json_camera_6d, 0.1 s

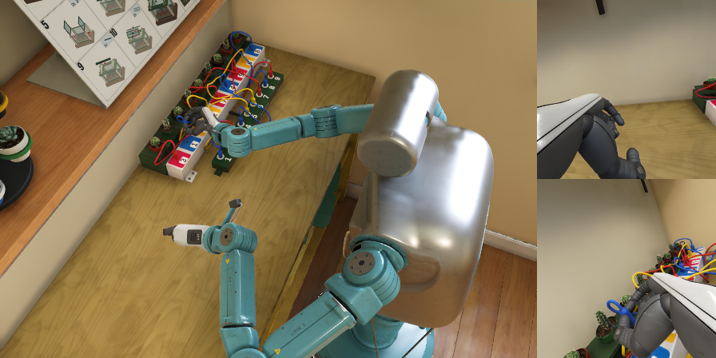R -264 -170 1494, -93 16 35, 6 -84 54, 1, tips 17 35 106, 18 57 108, 7 45 62. L -204 138 1251, -17 10 98, 99 2 17, 27, tips 16 -18 106, 16 -76 107, 6 -44 74. Base. Camera 2035, 0 -58 -81
{"right": {"position": [-0.264, -0.170, 1.494], "rotation": [-0.374, -0.519, -0.768, 0.060, -0.841, 0.538], "gripper": 0.001, "thumb": [0.017, 0.035, 0.106], "index": [0.018, 0.057, 0.108], "middle": [0.007, 0.045, 0.062]}, "left": {"position": [-0.204, 0.138, 1.251], "rotation": [0.001, -0.995, 0.101, 0.986, 0.018, 0.168], "gripper": 0.027, "thumb": [0.016, -0.018, 0.106], "index": [0.016, -0.076, 0.107], "middle": [0.006, -0.044, 0.074]}, "base": [0.000, 0.000, 0.000]}

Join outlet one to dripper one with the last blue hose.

{"right": {"position": [-0.264, -0.170, 1.494], "rotation": [-0.374, -0.519, -0.768, 0.061, -0.841, 0.538], "gripper": 0.000, "thumb": [0.018, 0.045, 0.102], "index": [0.020, 0.047, 0.103], "middle": [0.007, 0.045, 0.063]}, "left": {"position": [-0.212, 0.170, 1.227], "rotation": [0.020, -0.982, 0.188, 0.985, 0.051, 0.162], "gripper": 0.027, "thumb": [0.017, -0.018, 0.107], "index": [0.017, -0.076, 0.108], "middle": [0.006, -0.044, 0.074]}, "base": [0.000, 0.000, 0.000]}
